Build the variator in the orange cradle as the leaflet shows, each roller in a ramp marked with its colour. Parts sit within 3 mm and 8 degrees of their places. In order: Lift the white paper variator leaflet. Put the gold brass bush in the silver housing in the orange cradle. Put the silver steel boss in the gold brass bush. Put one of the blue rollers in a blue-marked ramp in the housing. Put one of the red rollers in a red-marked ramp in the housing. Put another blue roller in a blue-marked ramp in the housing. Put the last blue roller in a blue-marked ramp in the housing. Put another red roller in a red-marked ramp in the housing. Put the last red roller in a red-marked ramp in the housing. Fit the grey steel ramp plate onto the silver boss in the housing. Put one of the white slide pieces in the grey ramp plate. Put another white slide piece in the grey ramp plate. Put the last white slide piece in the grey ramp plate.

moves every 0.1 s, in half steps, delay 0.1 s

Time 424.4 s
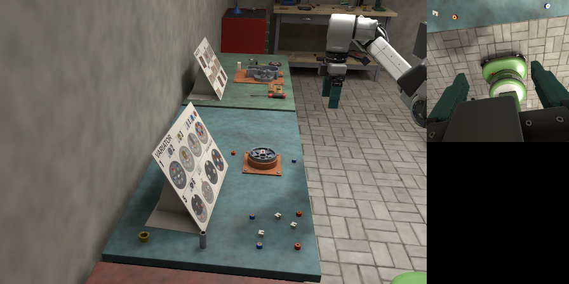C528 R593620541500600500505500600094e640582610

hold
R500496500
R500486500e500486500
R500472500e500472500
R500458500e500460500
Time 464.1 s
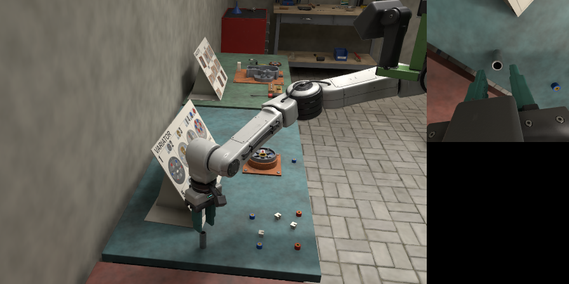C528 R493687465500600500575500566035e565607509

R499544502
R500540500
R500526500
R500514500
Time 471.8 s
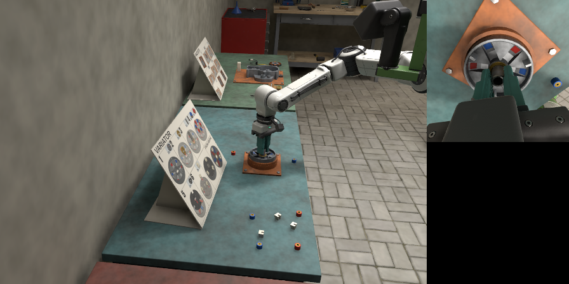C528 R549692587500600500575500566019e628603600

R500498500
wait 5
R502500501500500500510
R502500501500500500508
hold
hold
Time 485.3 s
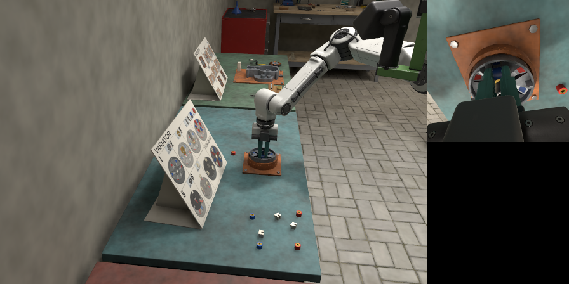C528 R548694581500600500401500512013e617587598

hold
hold
R500500500499500502510
R500500500499500502503
R500496500
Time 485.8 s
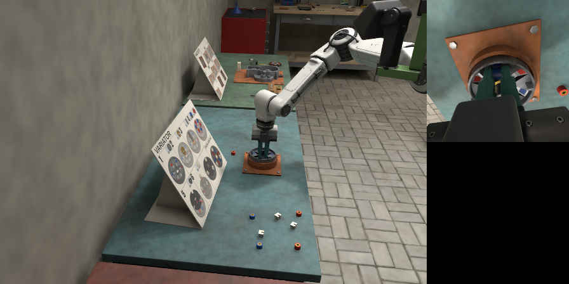C528 R548694581500600500401500512013e617587598

R500484500
R500466500
R498442503498502499500e504456501
R490430510498504499500
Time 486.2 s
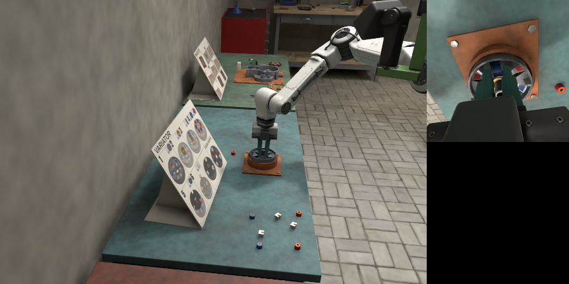C528 R548691581499600500401499512016e618585598

R471442528494512501500
R453468550490522503516
R431488573486532502500
R414496585484540505500e454548481
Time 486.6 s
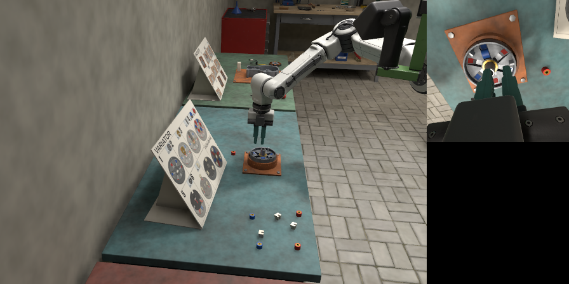C528 R542680587499600496402499521016e618580598

R414504585484540505500e443552470
R424512578487536508500e441560466
R447530555491526506500e449560465
R468548533495516504500e458558466
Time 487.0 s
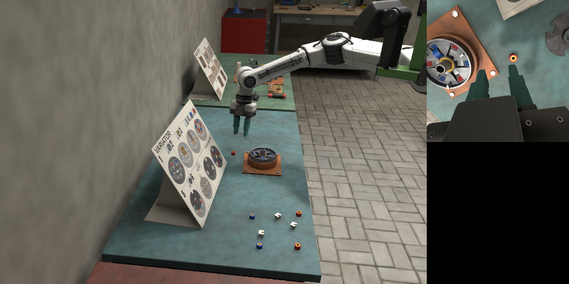C528 R525680604493599485412500547032e607591592

R484560515e466550469
R495562506
R500550503
R502530501
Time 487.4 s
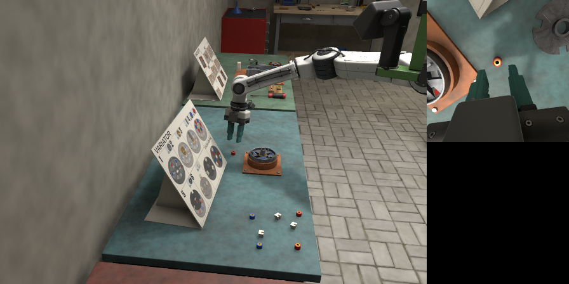C528 R521692608490598483415501553032e600603586

R500514500
hold
hold
hold
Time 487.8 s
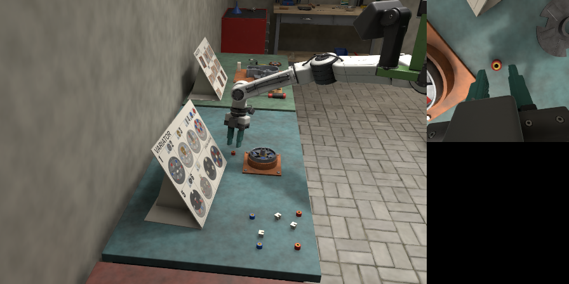C528 R521696608490598484415500553032e599606584

R502506497
R502514494
R501526496
R500532497
R501530498
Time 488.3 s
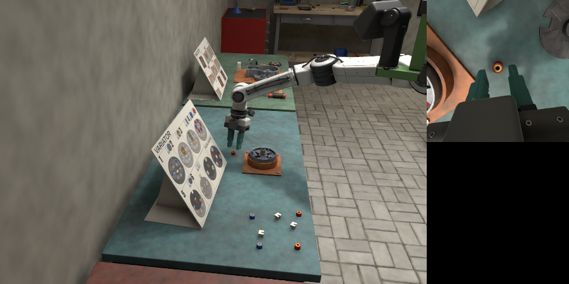C528 R521699608490598484415500553032e599608583

R502520501
R500510500
hold
hold
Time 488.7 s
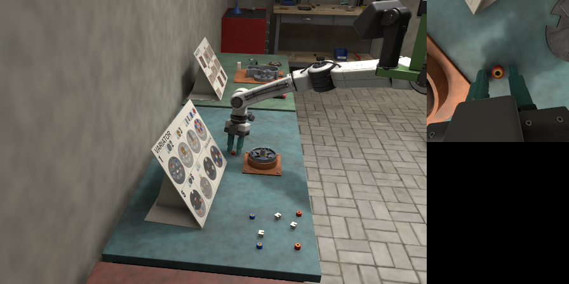C528 R521704608490598484415500553032e597611581

R500500500500500500468
hold
hold
hold
hold
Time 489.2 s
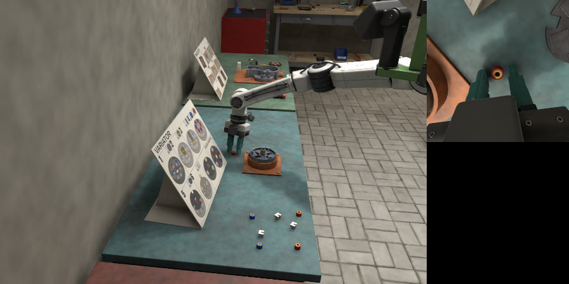C528 R521704608490598484415500553032e597612581

hold
hold
hold
hold
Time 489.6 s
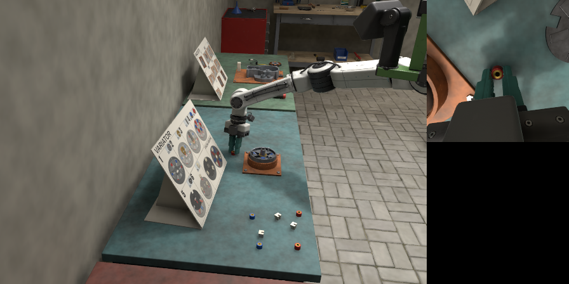C528 R521704608490598484415500553017e597612581

hold
R502484501
R501466498503500500500e515466524
R505442486508500496500e524436538
R511428468514500491500
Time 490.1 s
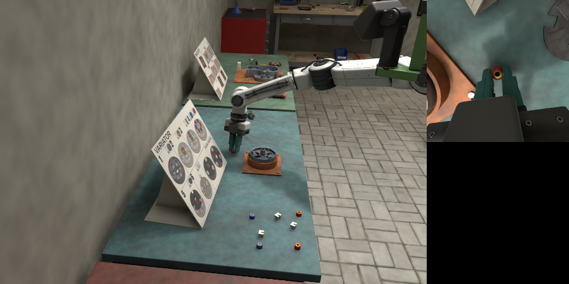C528 R521701608490598485415500553016e598609583

R523420450525500484500
R531422428535500476500
R537432410543502470500e465394476
R543454395552502464500e440426450
